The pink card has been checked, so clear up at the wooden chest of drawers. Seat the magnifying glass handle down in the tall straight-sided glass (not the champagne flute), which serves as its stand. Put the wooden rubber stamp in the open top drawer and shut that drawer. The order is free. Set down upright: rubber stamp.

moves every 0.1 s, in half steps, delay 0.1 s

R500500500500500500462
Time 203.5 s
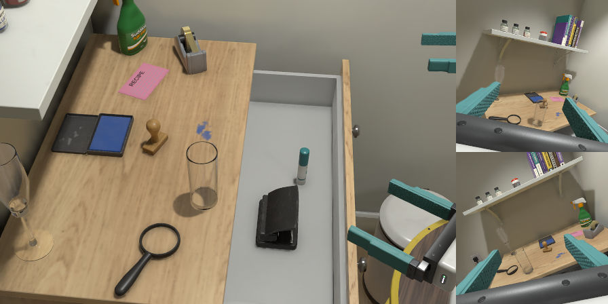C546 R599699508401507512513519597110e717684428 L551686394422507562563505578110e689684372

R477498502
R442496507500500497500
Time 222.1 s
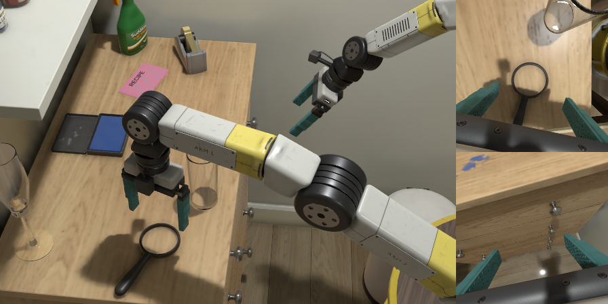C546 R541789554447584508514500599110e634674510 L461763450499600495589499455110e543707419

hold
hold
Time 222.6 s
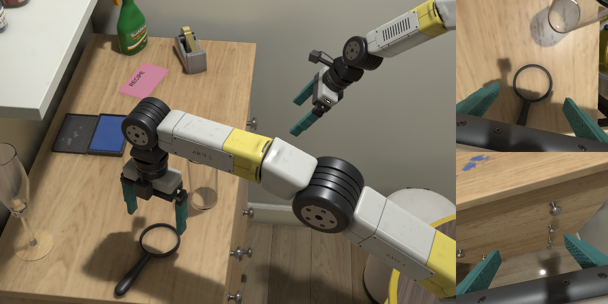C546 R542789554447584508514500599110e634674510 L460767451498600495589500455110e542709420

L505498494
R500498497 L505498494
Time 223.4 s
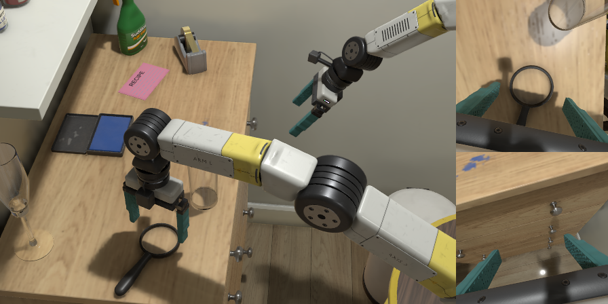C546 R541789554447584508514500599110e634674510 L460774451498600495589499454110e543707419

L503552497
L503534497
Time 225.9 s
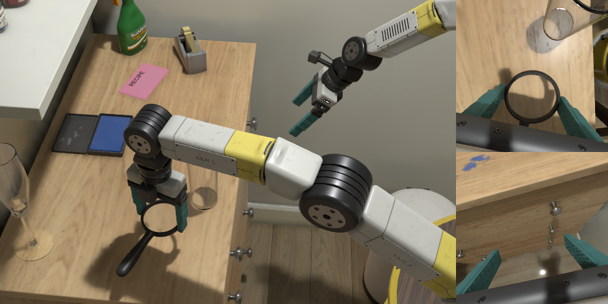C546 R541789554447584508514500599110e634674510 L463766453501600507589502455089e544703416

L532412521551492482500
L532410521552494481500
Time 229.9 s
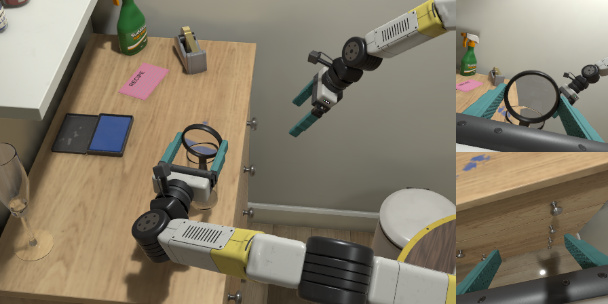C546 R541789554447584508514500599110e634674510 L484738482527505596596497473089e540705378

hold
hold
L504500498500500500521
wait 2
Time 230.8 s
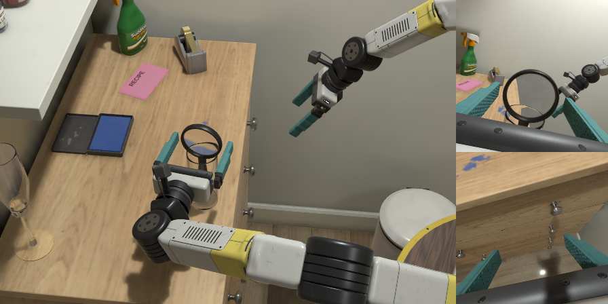C546 R541789554447584508514500599110e634674510 L484738482527505596596497473110e540705378

L491496467
L486492444
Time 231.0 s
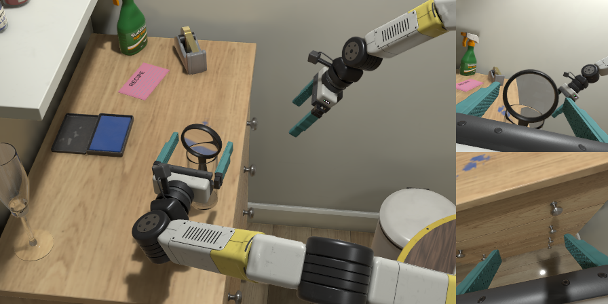C546 R541789554447584508514500599110e634674510 L484738482527505596596497473110e539705377

L482490428
L481490419
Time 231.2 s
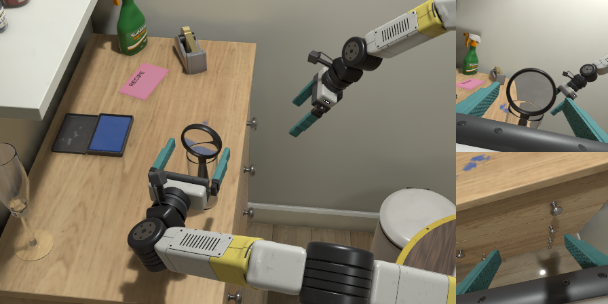C546 R541789554447584508514500599110e634674510 L482738476527505596596497473110e540705375

L479490418
L480490421
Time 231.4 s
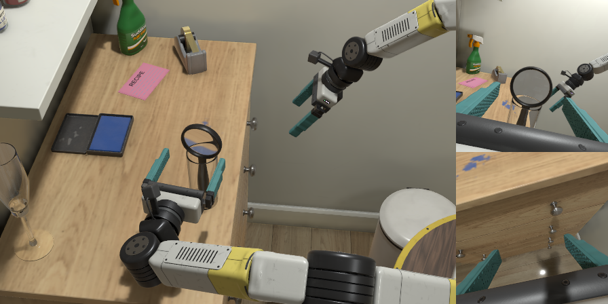C546 R541789554447584508514500599110e634674510 L480737469527505596596497473110e540706371

L482492428
L488492449
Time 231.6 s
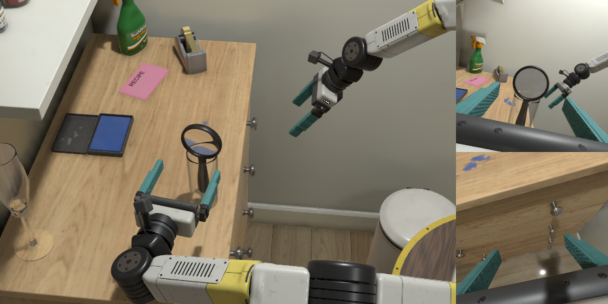C546 R541789554447584508514500599110e634674510 L477736458527505596596497473110e540707368

L498494477
hold
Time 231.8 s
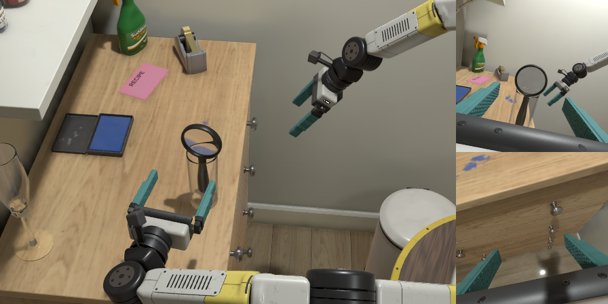C546 R541789554447584508514500599110e634674510 L475735452527505596596497473110e540708366

hold
hold
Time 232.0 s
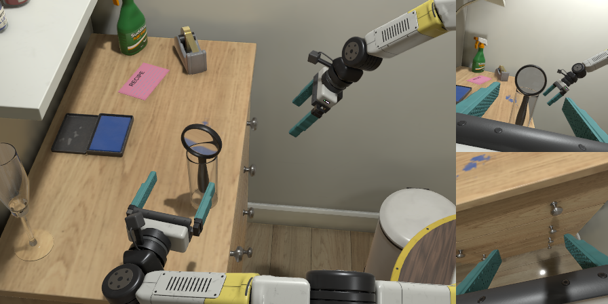C546 R541789554447584508514500599110e634674510 L475735451527505596596497473110e540708366

hold
hold
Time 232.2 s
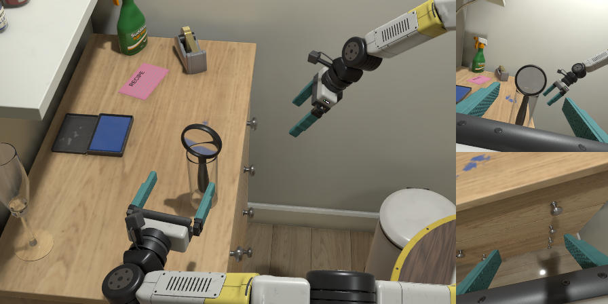C546 R541789554447584508514500599110e633674510 L475735451527505596596497473110e540708366

hold
hold
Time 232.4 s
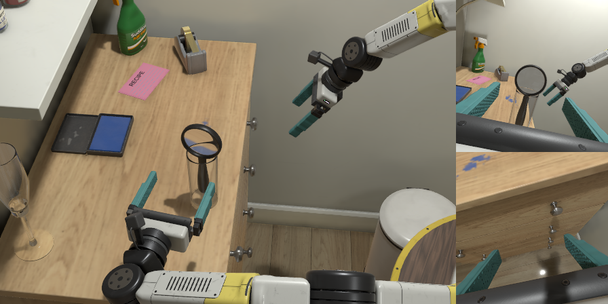C546 R541789554447584508514500599110e633674510 L475735451527505596596497473110e540708366

hold
hold
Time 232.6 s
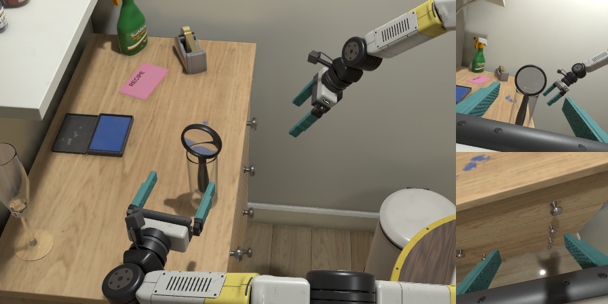C546 R541789554447584508514500599110e633674510 L475735451527505596596497473110e540708366

done
